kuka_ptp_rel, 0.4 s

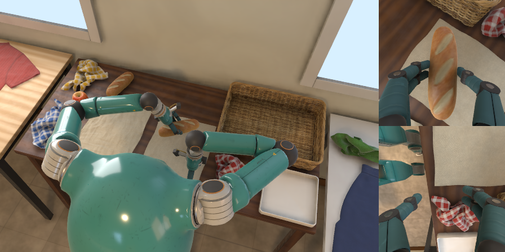R joints 75 53 -68 143 77 -94 103, 258 -121 885, -1 1 -100, 100 1 -1, 79, tips 0 -49 145, 12 48 147, -12 48 147. L joints 65 43 -56 108 -120 69 -76, 478 15 858, 26 -42 -87, -85 -52 0, 49, tips 0 36 145, 12 -28 146, -12 -33 146. Torso joints 467. Base. Camera -331 -261 2050, 56 15 -81, 29 -96 2

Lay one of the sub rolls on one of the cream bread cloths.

R: GRIP(79.4)
L: PTP_REL {A1 -1.11, A2 1.69, A3 -2.34, A4 4.59, A5 5.68, A6 -1.98, A7 -12.28}
L: GRIP(34.2)
